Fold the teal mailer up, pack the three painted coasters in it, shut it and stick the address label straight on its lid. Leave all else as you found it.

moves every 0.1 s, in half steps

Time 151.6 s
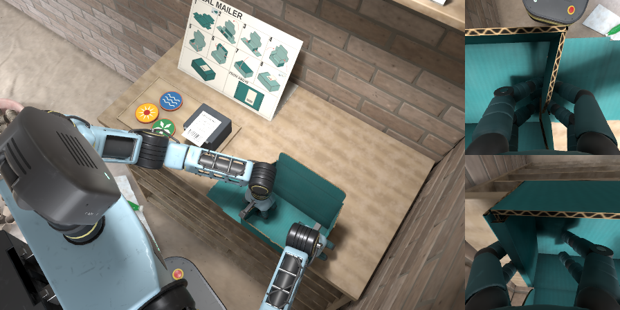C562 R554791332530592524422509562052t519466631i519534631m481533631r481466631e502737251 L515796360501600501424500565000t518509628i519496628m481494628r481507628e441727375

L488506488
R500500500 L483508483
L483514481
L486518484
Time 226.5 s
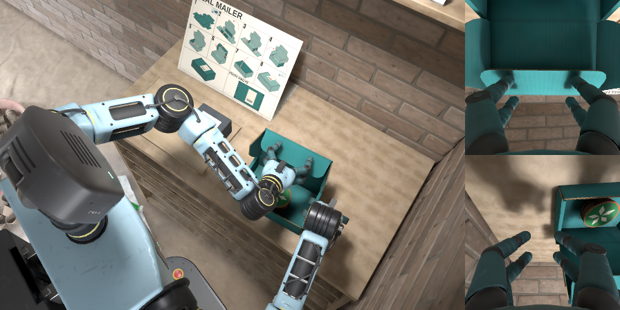C562 R558761341524590536417500555033t519475631i519525631m481525631r481475631e510734257 L536748379547543577414500552079t519547632i519452632m481455632r481544632e458699386

Lt500499500i500505500m500502500r500499500
L498498502500500500500t500503500i500499500m500496500r500504500
Lt500504499i500496499m500494499r500507499
Lt500506499i500491499m500490499r500510499
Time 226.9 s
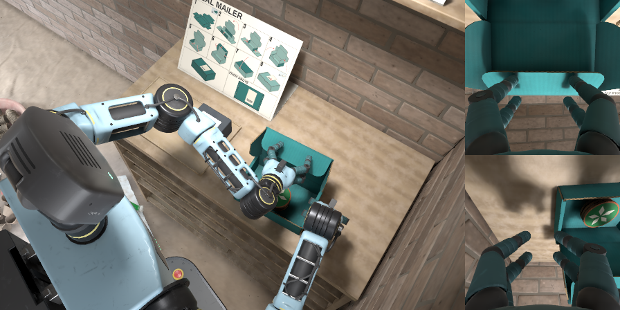C562 R558761341524590536417500555033t519475631i519525631m481525631r481475631e510734257 L536748379547544577415500552074t519547632i519456632m481456632r481543632e458699387

L498500502t500505499i500489499
Li500489499m500494499
Li500491499
L492482490
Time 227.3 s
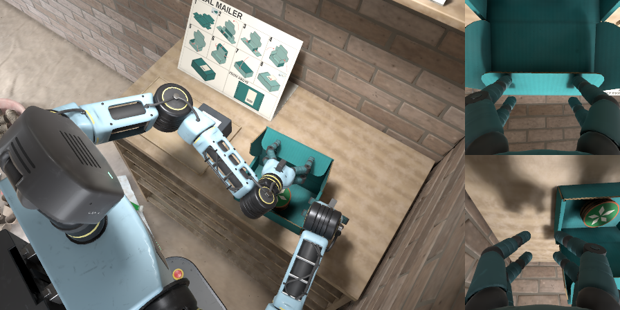C562 R558761341524590536417500555033t519475631i519525631m481525631r481475631e510734257 L536748380547544577415500552089t519551631i519446631m481449631r481551631e458699387

L481448473498500502500i500499500
L483416479494500502500i500503501
L500396506490500506500
L521390541486500506500i500504501e497438534
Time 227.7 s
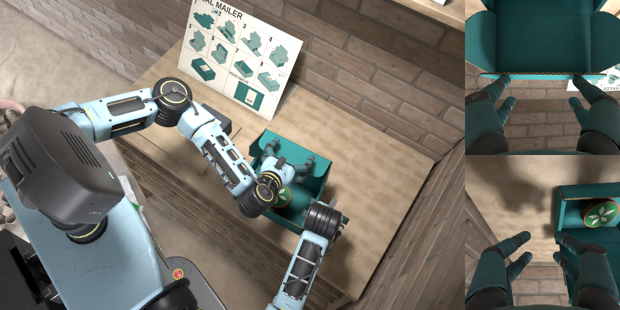C562 R558761341524590536417500555033t519475631i519525631m481525631r481475631e510734257 L534738377546547575415500552090t519552631i519446631m481448631r481551631e458695389

L536392565486500508500i500502500
L542414575496500502500
L545452579512500492500
L536482565522500487500
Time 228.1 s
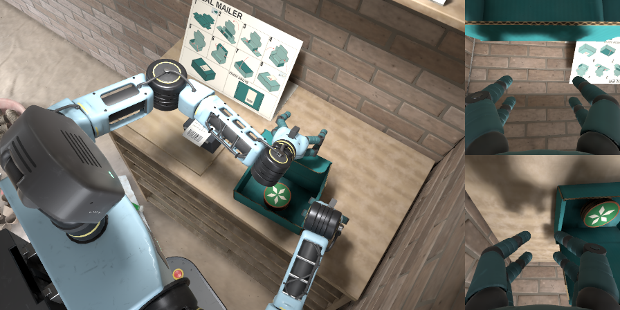C562 R558761341524590536417500555033t519475631i519525631m481525631r481475631e510734257 L541723388545551574415500552088t519552631i519448631m481448631r481551631e457686394

L521496539518500489500
hold
hold
L496500500
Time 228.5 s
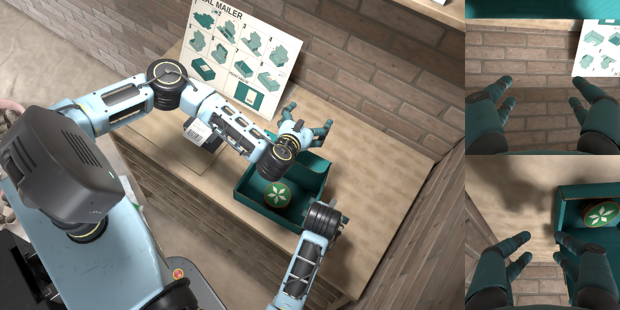C562 R558761341524590536417500555033t519475631i519525631m481525631r481475631e510734257 L545723393547543577415499552088t519552631i519448631m481448631r481551631e457686394

hold
hold
hold
L490506490
L481514477500498498500
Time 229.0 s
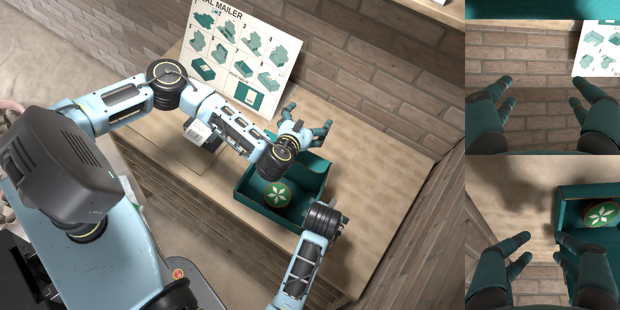C562 R558761341524590536417500555033t519475631i519525631m481525631r481475631e510734257 L544723393547543577415500552088t519552631i519448631m481448631r481551631e457686394

L473516463504498496500
L470514453508498496500
L468512449516500491500
L468512449522500487500
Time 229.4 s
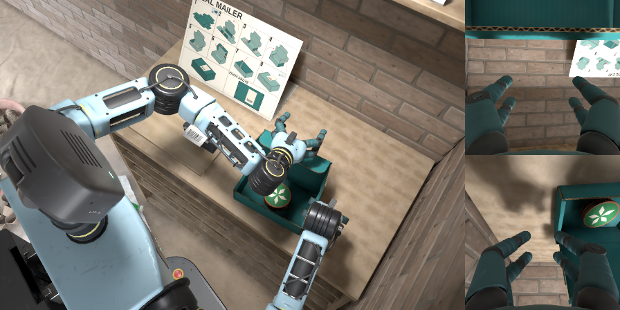C562 R558761341524590536417500555033t519475631i519525631m481525631r481475631e510734257 L540726386547538579414500551088t519552631i519448631m481448631r481551631e457689392

L468516449529500483500
L468522451535498479500
L470530453533500479500e523526453
L473538457529500483500e519530453
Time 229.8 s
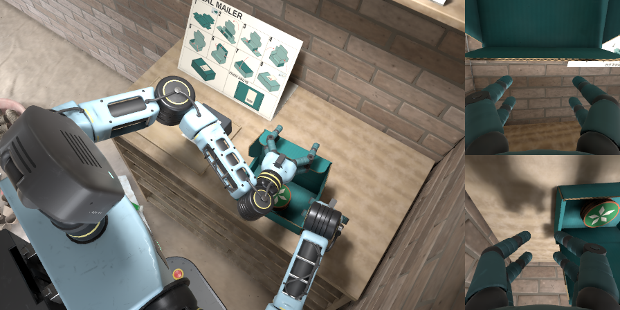C562 R558761341524590536417500555033t519475631i519525631m481525631r481475631e510734257 L535729378550518584414500551088t519552631i519448631m481448631r481551631e460693386

L477546465520500487500
L481552475
L490550490496500502500
L498548504482500511500
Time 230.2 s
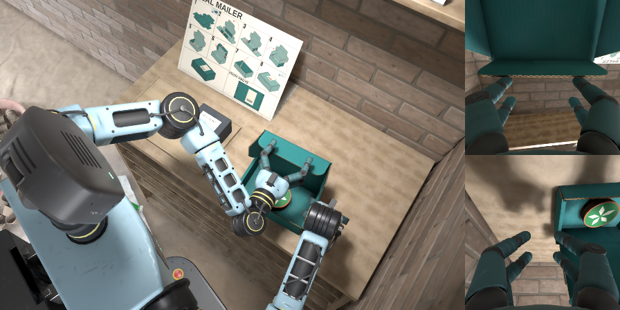C562 R558761341524590536417500555033t519475631i519525631m481525631r481475631e510734257 L532737373551509586414500551088t519552631i519448631m481448631r481551631e461699380

L507544516471500517500
L511544524463500521500
L515542532459500523500
L515538534461500523500
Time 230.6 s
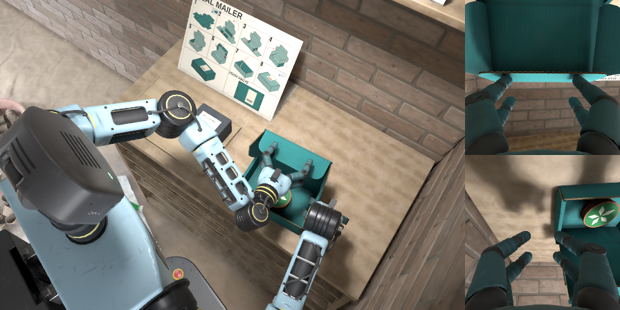C562 R558761341524590536417500555033t519475631i519525631m481525631r481475631e510734257 L534745376549530582414500551088t519552631i519447631m481448631r481551631e459700384

L511526526471502517500i500501500
hold
L500504506
hold
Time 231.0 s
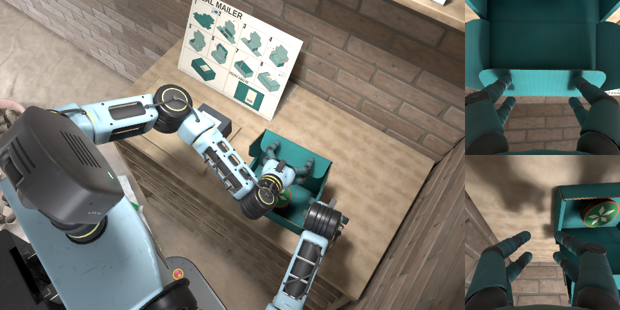C562 R558761341524590536417500555033t519475631i519525631m481525631r481475631e510734257 L536748379546544577414500552089t519552631i519447631m481448631r481551631e457700387

hold
L490476502490500506500t500499500i500503501m500502500r500499500
L482452505480498513500t500494501i500509501m500508501r500492501e491468532
L477432517473498517500t500489501i500518501m500517501r500483501e482456549
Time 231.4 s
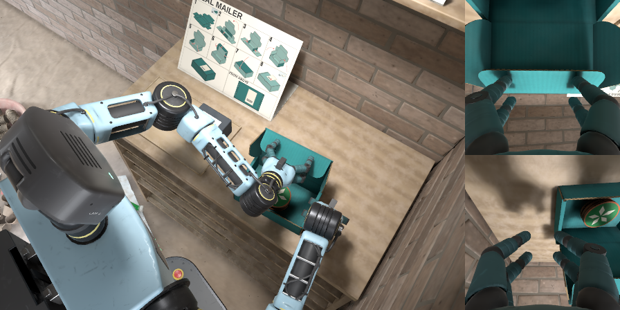C562 R558761341524590536417500555033t519475631i519525631m481525631r481475631e510734257 L535745379545549575414500552086t519550631i519448631m481450631r481550631e456698389

L473430533471500517500t500483500i500527499m500526499r500474499
L474432549471500517500t500484499i500524498m500523498r500477498
R498496502500502500500t500497500i500503500m500503500r500497500 L472440557471498517500t500506499i500491499m500490499r500510499
R506488510502504502500 L460458557472494511500i500483500m500482500
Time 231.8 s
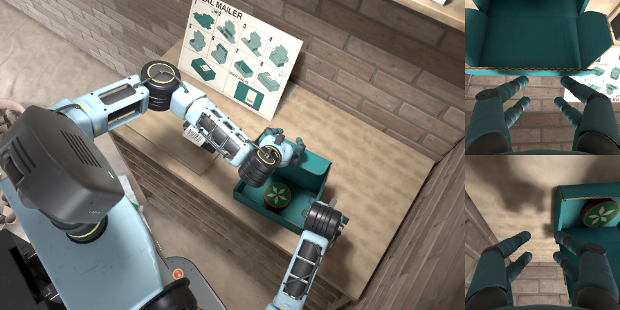C562 R558761341524590536417500556034t519475631i519525631m481525631r481475631e510734257 L531735386539565565414500551049t519535631i519471631m481471631r481529631e451691399

R517478519504508506500t500495500i500505500m500505500r500495500 L446480552472490503500t500502500i500492500m500492500r500508500
R525470527506510508500 L435496548474488497500t500504500i500492500m500492500r500509500
R527468531506510510500t500495500i500505500m500505500r500495500 L431504544474486495500t500502500i500496500r500504500
R529466531506510508500r500496500 L431506544476486495500i500495500m500495500
